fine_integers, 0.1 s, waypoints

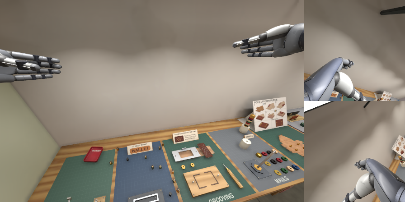R 431 -418 761, 85 45 -26, 46 -89 0, 96, tips 15 -12 123, 21 106 124, 4 106 125, -13 107 122, -28 104 102. L 476 170 718, 10 -97 -22, -99 -12 9, 96, tips 15 12 123, 21 -106 124, 4 -106 125, -13 -107 122, -28 -104 102. Base. Head -15 31. Camera 136 -26 773, 82 -22 -52, -26 -96 0
43139,-41755,76050,-22216,-5478,-16993,9600,1494,-1202,12307,2112,10564,12424,394,10633,12532,-1255,10668,12163,-2815,10436,10223,47593,16992,71752,15008,-12304,11048,9600,1502,1196,12309,2112,-10563,12425,398,-10616,12530,-1257,-10692,12153,-2815,-10436,10223,0,0,0,-2669,5465

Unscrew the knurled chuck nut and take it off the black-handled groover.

43336,-41507,76032,-22231,-5486,-16986,9600,1492,-1201,12307,2112,10562,12425,393,10631,12533,-1256,10666,12164,-2815,10434,10224,47651,17270,71700,14999,-12289,11049,9600,1501,1195,12310,2112,-10563,12425,398,-10616,12531,-1257,-10692,12153,-2815,-10435,10223,911,89,2029,-2667,5465
